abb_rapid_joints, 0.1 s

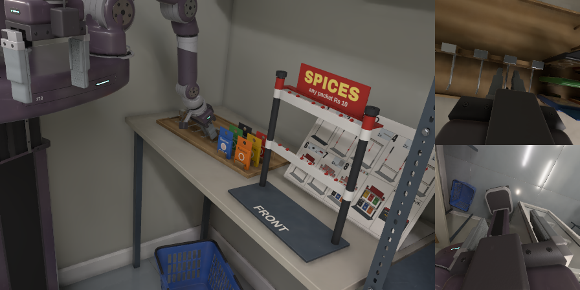R joints 0 -1 -4 139 1 46 0, 298 -185 419, 1 1 -100, 0 -100 -1, 94. L joints 81 50 62 60 -15 -26 4, 154 624 41, 19 51 -84, 94 -35 1, 22. Torso joints 862. Base. Camera 767 -573 601, -40 82 -41, 88 47 10
T_ROB_R: MoveAbsJ [-0.1,-1.0,-4.2,139.3,0.6,45.5,-0.3], vmax, fine, tool0;
T_ROB_R: g_MoveTo 94.0;
T_ROB_L: MoveAbsJ [80.9,50.4,62.5,59.8,-14.6,-26.1,3.9], vmax, fine, tool0;
T_ROB_L: g_MoveTo 22.0;
Set_torso [862.5];
Set_base [0.0,0.0,0.0];

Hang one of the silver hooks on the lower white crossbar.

T_ROB_R: MoveAbsJ [0.0,-1.0,-4.1,139.3,0.6,45.5,-0.4], vmax, fine, tool0;
T_ROB_L: MoveAbsJ [80.8,52.3,61.7,58.3,-14.6,-25.8,4.0], vmax, fine, tool0;
Set_base [-0.2,0.0,0.0];
